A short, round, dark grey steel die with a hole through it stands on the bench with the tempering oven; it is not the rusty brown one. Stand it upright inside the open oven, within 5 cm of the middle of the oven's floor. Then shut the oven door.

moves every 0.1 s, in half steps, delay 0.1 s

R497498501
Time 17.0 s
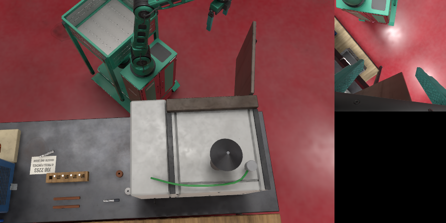C570 R564809488500600500567500574128e465773487

hold
hold
hold
R497500503e523504492
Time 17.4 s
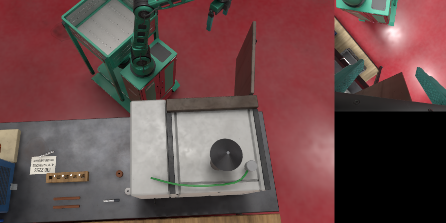C570 R564809488500600500567500574128e466773488

Re523504490
hold
hold
Re526504489
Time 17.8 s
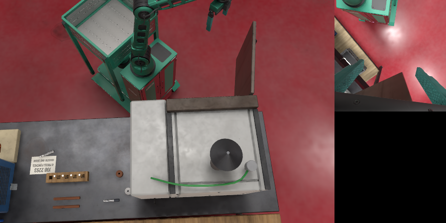C570 R564809488500600500567500574128e465773487

R499498504
hold
Re525504484
hold
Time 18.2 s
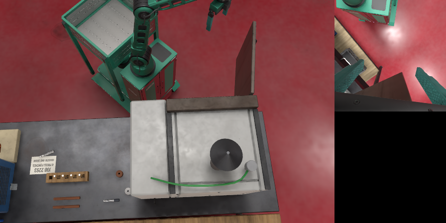C570 R564809488500600500567500574128e466773486

hold
R485502483498504499500
R468508460496508499500
R452510441495512496500
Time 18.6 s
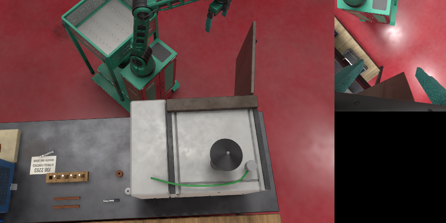C570 R561810483501600499569500572128e461772486

R443514426493516495500
R438514421491516495500e462498522
R435516417491516496500e468500528
R428518414491520496500e471502532
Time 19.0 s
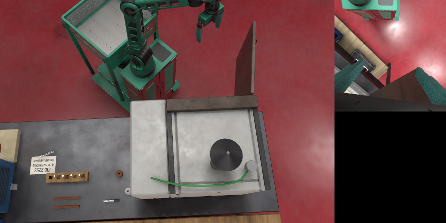C570 R549814466504600493577501563128e447772493

R426518420491518496500
R428518425491518496500
R424520426491520496500
R422522429490518498500
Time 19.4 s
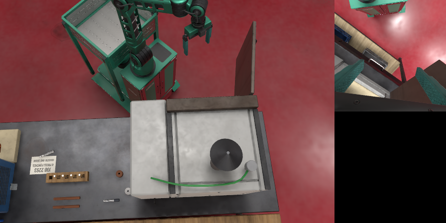C570 R533818448506599487586502551128e438774504

R420520430490518498500
R418522434488520498500
R417522438488520498500
R418524441490520498500
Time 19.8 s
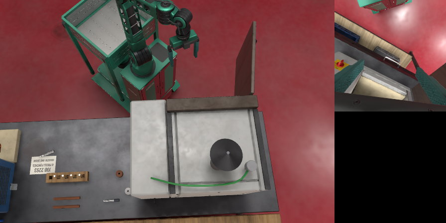C570 R515824433506598479592503538128e438777520

R413526441490520498500
R409526446489520500500
R408526450489520500500
R405530451487522499500
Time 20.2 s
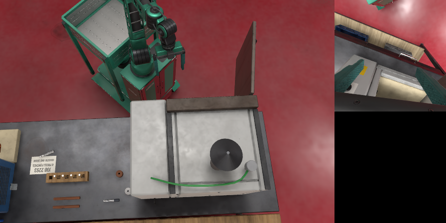C570 R496830420504596473597503524128e446781531

R404530454487522499500
R404530459489520500500e541500499
R400530459489520500500e517494489
R400530466489520502500e504492484
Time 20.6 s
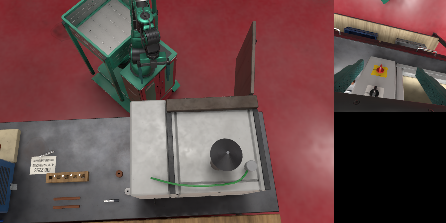C570 R476838410501594465600502509128e452783537

R398532469489522502500e503492482
R397534473489522502500e510490480
R398534476490520503500e510490478
R395534479490522503500e501488475
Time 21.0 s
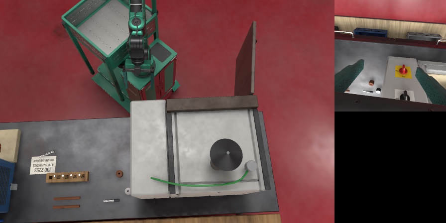C570 R453846404495591459600503493128e452784538

R398534482490520503500e499488474
R394536485490520503500e502486473
R397534488490520503500e499486470
R394536491490520503500e500484468
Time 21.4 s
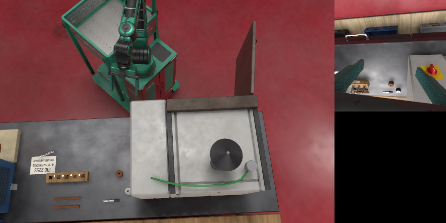C570 R431854400488588454598502478128e452783536

R395536494490520503500
R393536493490520503500
R397534495490520503500
R401534494492520503500
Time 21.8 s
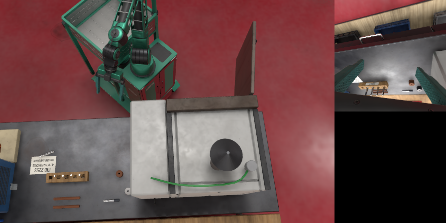C570 R409862399480584450593501464128e452781531

R414530495492516503500
R431524497495512502500
R455514500497508501500
R475508499497506501500
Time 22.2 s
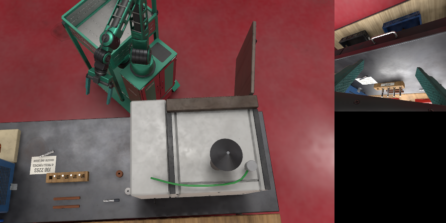C570 R394867398475582449590500456128e452778524

R489502500
hold
hold
hold
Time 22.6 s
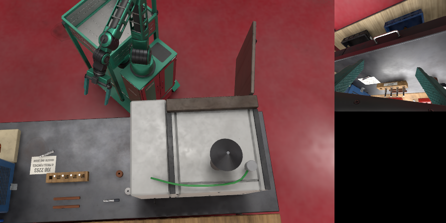C570 R393868398474582449589500454128e452778524

hold
hold
R495498502
hold
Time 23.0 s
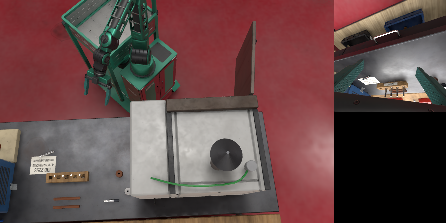C570 R393868398474582449589500454128e452778524

hold
hold
R507504477498492499460
R516508448496484499460
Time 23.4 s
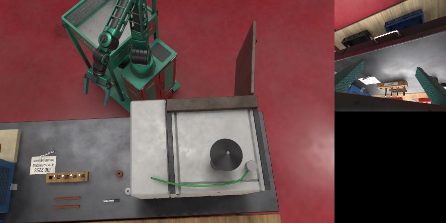C570 R393868396475581448590500456128e451778522

R523512423496478499460
R527514408494474500500
R531516398492472499500
R534518395490470498467
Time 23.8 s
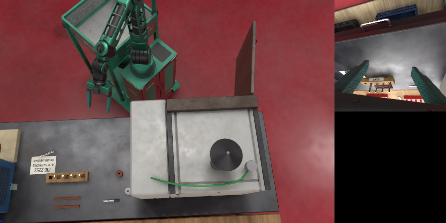C570 R400871377485580442596498474088e447773505

R535518393490468498500
R534516395490468498500
R533516397490470498500
R533516397490468498500
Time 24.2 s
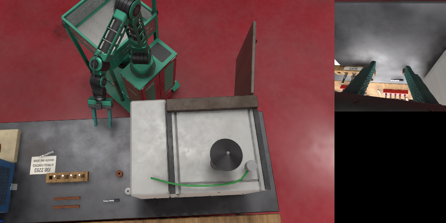C570 R408875353500576435600497497072e445772480

R534518395490468498500
R531516398490468498500
R533516397490468498500
R534516395490468498500e480542374
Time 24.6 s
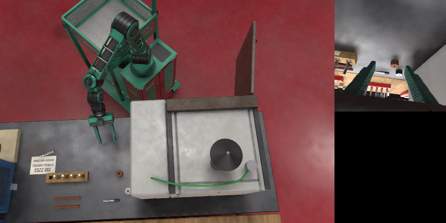C570 R415880330517572433598497521072e443777453

R535514398490468498500
R532516399490470498500
R534516395491470496500
R532514401493470497500
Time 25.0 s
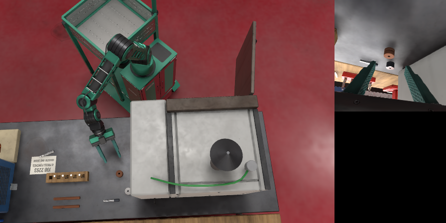C570 R424883307533568435590498543072e436788430

R530514406492472499500
R526512420490476498500
R520508437493482497500
R513506456494488498500
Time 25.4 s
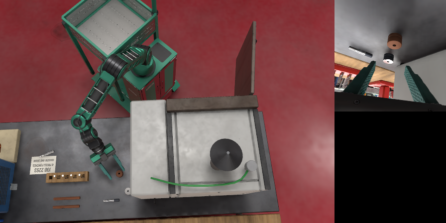C570 R430887289545566440580499559072e428801413

R506500479496494499500
R500498496498498499500
hold
hold
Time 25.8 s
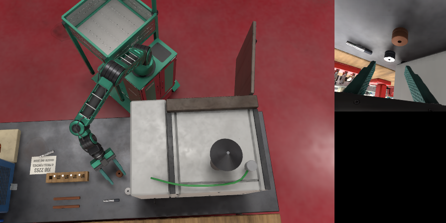C570 R431887287547565440578500562072e427804411

R507512488500500500494
R520528471
R532544457498500499500
R536548452
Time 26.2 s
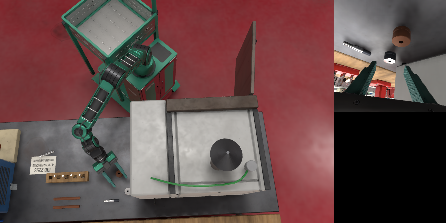C570 R435893281548564440578500562066e428808406

R536552452
R534544457
R526536467
R518524477
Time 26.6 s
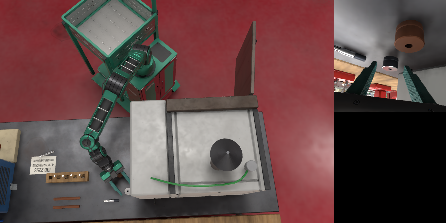C570 R443904271548564440578500562066e430817398

R507510488
hold
hold
hold
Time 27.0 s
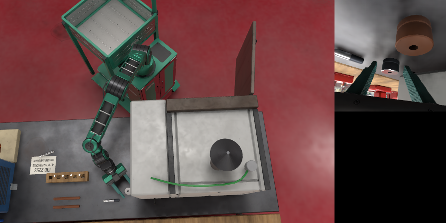C570 R444905269548564440578500562066e430818397

hold
hold
hold
R499498504
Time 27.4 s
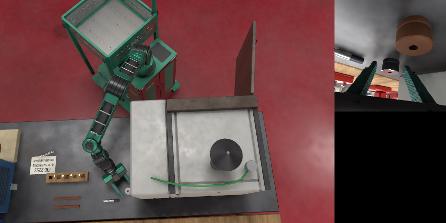C570 R444905269548564440579500562066e431818397

hold
hold
hold
R497498501500502500460
